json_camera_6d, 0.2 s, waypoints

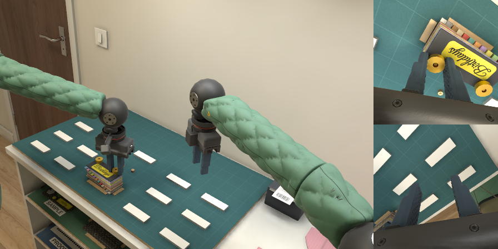R 38 110 978, -6 86 51, 39 49 -78, 42. L -228 144 1142, -6 86 51, -94 -22 27, 23. Camera 1606, 6 -86 -51
{"right": {"position": [0.038, 0.110, 0.978], "rotation": [0.920, -0.146, 0.363, 0.386, 0.491, -0.781], "gripper": 0.042}, "left": {"position": [-0.228, 0.144, 1.142], "rotation": [-0.345, 0.456, -0.820, -0.937, -0.225, 0.269], "gripper": 0.023}}

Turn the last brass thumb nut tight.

{"right": {"position": [0.038, 0.110, 0.978], "rotation": [0.920, -0.145, 0.364, 0.386, 0.491, -0.781], "gripper": 0.042}, "left": {"position": [-0.228, 0.144, 1.142], "rotation": [-0.715, 0.319, -0.622, -0.697, -0.398, 0.597], "gripper": 0.019}}
